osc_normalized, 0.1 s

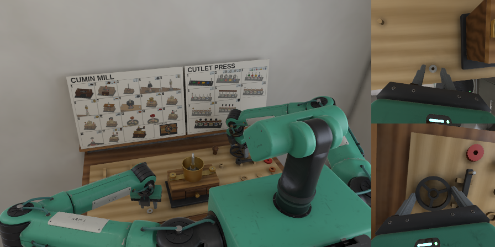R 717 -226 38, 7 -24 -97, -96 -27 0, 93. L 480 271 49, 24 -8 -97, -30 -95 0, 40. Camera -290 343 932, 80 -23 -55, -27 -96 0

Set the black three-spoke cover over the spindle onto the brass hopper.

[-0.038, 0.067, 0.090, 0.000, 0.000, 0.036, -0.52, 0.000, 0.000, 0.000, 0.000, 0.000, 0.000, 0.28]
